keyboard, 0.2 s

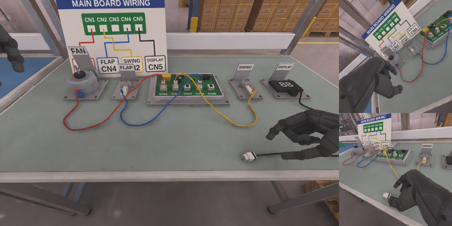R 246 260 153, -69 71 -10, -14 0 99, 19, tips 15 23 124, 15 71 126, 7 44 74, -10 41 66, -22 39 60. L -274 110 200, 0 100 0, 0 0 -100, 19, tips 15 -23 124, 15 -71 125, 6 -43 74, -10 -41 66, -22 -39 60. Base. Head 0 25. Camera 324, 0 72 69, 100 0 0

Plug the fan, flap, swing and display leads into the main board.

R> a2 f12 s1 j1 x1 L> w1 x1
